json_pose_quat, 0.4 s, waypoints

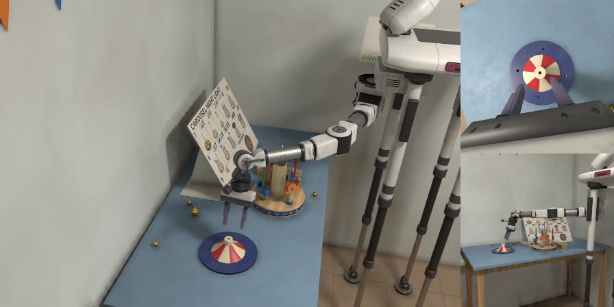R 676 618 918, 4 38 -93, 99 -11 0, 52. Base. Camera 436 1800 1912, 18 -84 -51, -97 -23 3
{"arm": {"position": [0.676, 0.618, 0.918], "rotation": [0.129, -0.732, -0.653, -0.143], "gripper": 0.052}, "base": [0.000, 0.000, 0.000]}

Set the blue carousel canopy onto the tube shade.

{"arm": {"position": [0.690, 0.644, 0.909], "rotation": [0.146, -0.706, -0.675, -0.156]}}
